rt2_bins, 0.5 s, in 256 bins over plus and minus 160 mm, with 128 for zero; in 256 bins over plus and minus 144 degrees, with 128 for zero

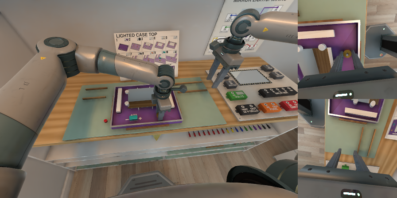R 518 -396 172, 0 0 -100, 100 -5 0, 50. L 449 -120 35, 0 1 -100, -100 -4 0, 32. Base. Camera 131 -14 574, 63 -10 -77, -15 -99 0

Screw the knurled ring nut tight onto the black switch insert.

0 128 128 128 128 128 128 154 128 128 128 128 128 127 255 128 128 128
